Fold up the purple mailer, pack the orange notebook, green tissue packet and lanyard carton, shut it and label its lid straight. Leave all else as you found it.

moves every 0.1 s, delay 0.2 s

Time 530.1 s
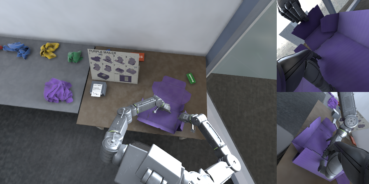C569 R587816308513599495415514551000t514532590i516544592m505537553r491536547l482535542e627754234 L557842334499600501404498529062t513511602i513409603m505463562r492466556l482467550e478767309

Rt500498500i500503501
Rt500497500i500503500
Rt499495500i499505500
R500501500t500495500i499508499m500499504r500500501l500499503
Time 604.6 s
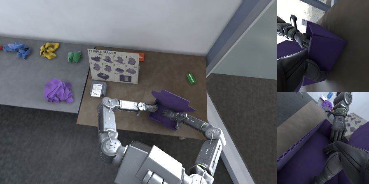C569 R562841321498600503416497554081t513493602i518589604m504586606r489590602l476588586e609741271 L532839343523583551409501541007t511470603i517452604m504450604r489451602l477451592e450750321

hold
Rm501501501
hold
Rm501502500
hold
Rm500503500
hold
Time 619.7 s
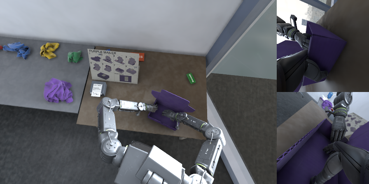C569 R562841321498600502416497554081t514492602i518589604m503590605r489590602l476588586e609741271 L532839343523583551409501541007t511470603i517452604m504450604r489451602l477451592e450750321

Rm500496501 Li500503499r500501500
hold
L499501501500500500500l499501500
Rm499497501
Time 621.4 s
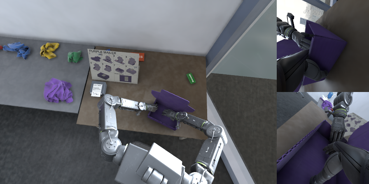C569 R562838321498600501416498554081t514493602i518589604m502588607r489590602l476588586e611737272 L532838343520584551408498540008t511470604i518450605m503449605r489449602l477449592e452746323

Rt499499500m501501499 Lt501506500i500496500m500496500r500496500l500493500
hold
Lt501504500
Li500499500
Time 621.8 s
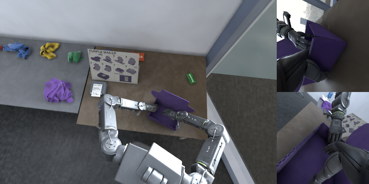C569 R562835321498600501416498554081t513490603i518589604m503589606r489590602l476588586e611734272 L531838343520584550408498539016t511474604i518446605m503445605r489445602l477444592e451746323

R500499499
R499499498
Lt501500501
hold
hold
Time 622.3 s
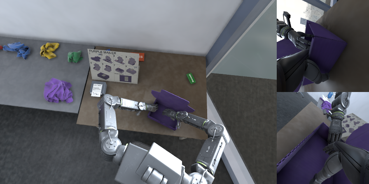C569 R562835321499600501416498554081t512489603i518589604m503589605r489590602l476588586e611734272 L531838343520584550408498540021t512478604i518444605m503443605r489443602l478441592e451746323

hold
R500484499 L501499498497502499500t500501500i500499501m500499501r501499500
R500469499 L502496498494504498500t500503500i500497501m500497501r501497500l499498499
R500455499 L502488498491504500500t500507499i500493500m500493500r500493500l499494499
R502451497500501500500 L502480499489503503500t500501500i500499500m500499500r500499500l500498500
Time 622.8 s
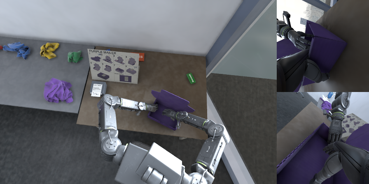C569 R562834321498600501416498554081t512489603i518589604m503589605r489590602l476588586e611733273 L532839343520584550408499540022t513478605i518444605m503443605r489443602l478441592e451746323

R512451486501506500500 L501472500486501506500t500505500i500495500m500495500r500495500l500495500
R524454474502512501500 L501469499484500507500t500502500i500498500m500498500r500498500l500498500
R534462465502516502500 L502465498482500509500t500508500i500492500m500492500r500492500l500493500
R540471462503517502500 L502463496481500510500t500501500i500499500m500499500r500499500l500499500
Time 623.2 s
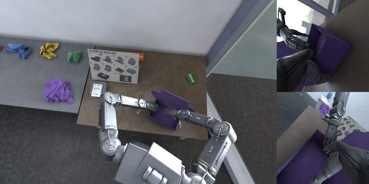C569 R563820320499600501416498555081t512489603i518589604m503589605r489590602l476588586e615719273 L532834342521590539410502543030t513482605i518439606m503439605r490439602l477437592e453740326

R546476461503519502500 L503461495480500511500t500505500i500495500m500495500r500495500l500496500
R553479462504520502500e544495429 L501459496480500510500t500508500i500493500m500493500r500493500l500495500
R560480466504522503500e541501420 L493453501486500506500t500508500
R564481472503524503500e535505416 L483447508492501500500
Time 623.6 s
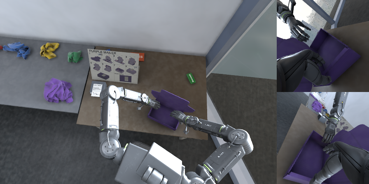C569 R574810310498600505427495569081t512489603i518589604m503589605r489590602l476588586e627710259 L533824341512597521410502543040t512487605i518434606m503434605r490434602l477432592e460725331

R567481482503524503500e524502426 L474444515498502494500e457473495
R566481492502524503500e515500440 L468444520501503490500t500502500i500498500m500498500r500498500l500497499e441485489
R561483504501521503500e507497461 L466446526503504488500e434498485
R554485514500519503500e503496480 L466447530504504486500t500502500i500498500m500498500r500498500l500497499
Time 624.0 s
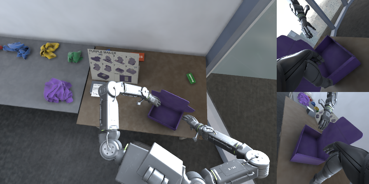C569 R591804301496599509444490582081t512489603i518589604m503589605r489590602l476588586e638710234 L530811342508599510410503543054t512494605i518427606m503427605r490427602l477427592e458712332

R547487521500516502500e500494497 L469448535504504486500l500498500
R541488526499514502500e498492509 L475448538504503485500t500502500i500498500m500498500r500498500l500498500
R535489527499512501500e497493516 L488450542503502487500
R531489530499511501500e495495521 L503454543501500489500t500502500i500497500m500498500r500497500l500498499
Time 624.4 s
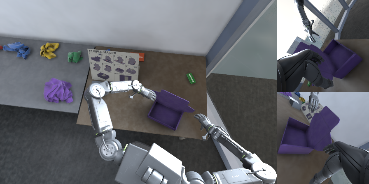C569 R611799303495599511466488593081t512489603i518589604m503589605r489590602l476588586e640709224 L520792351523597512413515547059t512496605i518425606m503425605r489425602l477423591e439711327

R531489539498512501500e496504522 L524464541500497493500t500502500r500498500
R532488549498513501500e496516524 L541475537498494497500t500503500i500498500m500498500r500498500l500498499
R531488557497515502500e494522529 L556488529498492502500m500498500
R527488558498515502500e492523534 L563497523497491505500t500502500i500498500m500497500r500498500l499496499
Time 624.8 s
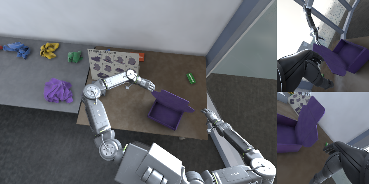C569 R622796312495599511478489597081t512489603i518589604m503589605r489590602l476588586e639707229 L520778364534593513416524548063t512498605i518422606m503423605r489422602l477422591e437711326

R518491543499512502500e492517529 L567505516497491508500
R509494525e495510518 L568509511497491508500
L568513507497491508500
L564515503497491507500
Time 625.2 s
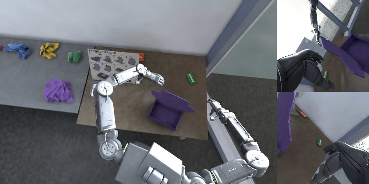C569 R631793328495600508491491599081t512489603i518589604m503589605r489590602l476588586e637713238 L535775372531594512412524542068t512501605i518421606m503420605r489420602l477421590e455711331

L548512501
hold
hold
L502501499501499500500
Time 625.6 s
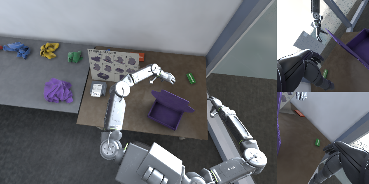C569 R632792332494599509496491600081t512489603i518589604m503589605r489590602l476588586e637714240 L557779374521597511407517532069t512501605i518420606m503420605r489420602l477419589e477714332

hold
R498499499
hold
B504500500
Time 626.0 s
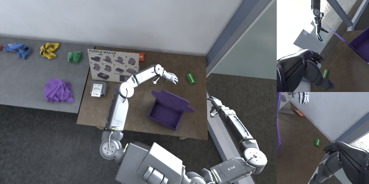C569 R632792332494599509496491600081t512489603i518589604m503589605r489590602l476588586e637714240 L560780375520597511406516530069t512501605i518420606m503420605r489420602l477419589e480715331

B511501499
B519502499
B527503499
B534504499
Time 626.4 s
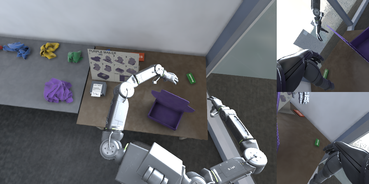C569 R633791333494599509496491599081t512489603i518589604m503589605r489590602l476588586e637714241 L561780375520597512406516530069t512501605i518420606m503420605r489420602l477419589e481715333

B541505498
B546505497
B549505497
B551506497
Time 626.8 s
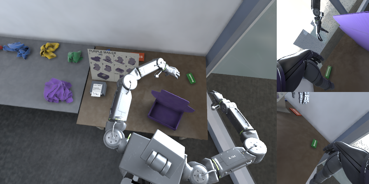C569 R637792346494599509496491600081t512489603i518589604m503589605r489590602l476588586e641714254 L565781389520597511406516531069t512501605i518420606m503420605r489420602l477419589e485715346

B553506497
B554506497
B553506497
B550506497
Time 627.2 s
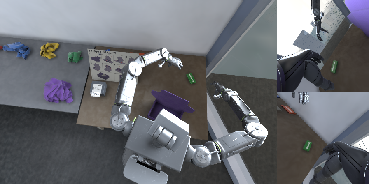C569 R643792363494599509497491600081t512489603i518589604m503589605r489590602l476588586e647714273 L572781406520597511406516532069t512501605i518420606m503420605r489420602l477419589e492715367

B546505498
B542504498
B536504498
B529503498
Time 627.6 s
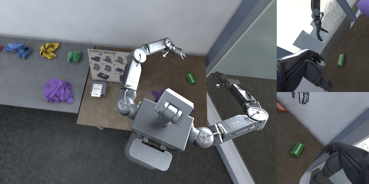C569 R651792385495599509498491600081t512489603i518589604m503589605r489590602l476588586e654714292 L580781429520597511407516532069t512501605i518420606m503420605r489420602l477419589e499714387

B521502499
B514501500
hold
hold
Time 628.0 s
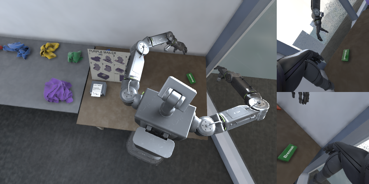C569 R656792396495599509499491600081t512489603i518589604m503589605r489590602l476588586e658714304 L585781440520597511407516533069t512501605i518420606m503420605r489420602l477419589e503714400

hold
hold
L499500500
hold
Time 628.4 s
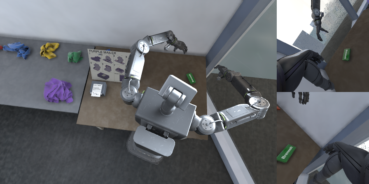C569 R656792397495599509498491600081t512489603i518589604m503589605r489590602l476588586e658714305 L585780442520597511407516533069t512501605i518420606m503420605r489420602l477419589e503714401

hold
hold
hold
hold
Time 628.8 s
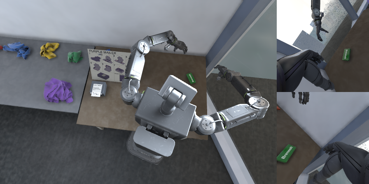C569 R656792398495599509498491600081t512489603i518589604m503589605r489590602l476588586e658714305 L585781442520597511407516533069t512501605i518420606m503420605r489420602l477419589e504715401

hold
hold
hold
R498503499e499506502 L498503499e502506499
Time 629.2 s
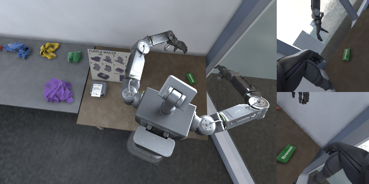C569 R656792398495599509499491600081t512489603i518589604m503589605r489590602l476588586e658714305 L585780442520597511407516533069t512501605i518420606m503420605r489420602l477419589e504715401

R498510499e499513502 L498510498e502514500
R498519499e499522502 L498520499e503523499
R498528499e499529503 L499529499e504531499
R499532499e499532503 L499533499e504534499
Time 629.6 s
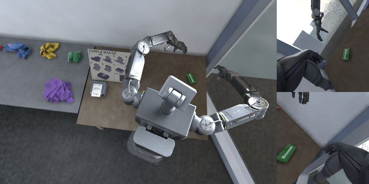C569 R656794398495599509499491600081t512489603i518589604m503589605r489590602l476588586e658715305 L585782442520597511407516533069t512501605i518420606m503420605r489420602l477419589e504715401

R499535499e499534503 L499535499e504536499
R498533499e499534503 L499533499e503536499
R498531499e499534502 L498531499e503536500
R498529499e499532502 L498529498e502533500
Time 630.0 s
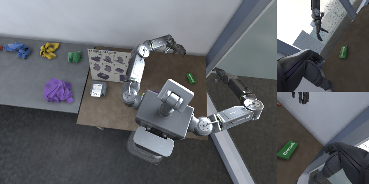C569 R656804398495599509499491600081t512489603i518589604m503589605r489590602l476588586e658724306 L585793442520597511407516533069t512501605i518420606m503420605r489420602l477419589e504725401

R498528499e499531502 L498528498e502531500
R498527499e500531501 L499527499e502531500
R498523499e500529500 L499523499e502529500
R498515499 L499516499
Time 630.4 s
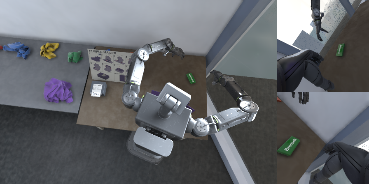C569 R656812398495599509499491600081t512489603i518589604m503589605r489590602l476588586e658734306 L585801442520597511407516533069t512501605i518420606m503420605r489420602l477419589e504734401

hold
hold
hold
L499499498500499500500
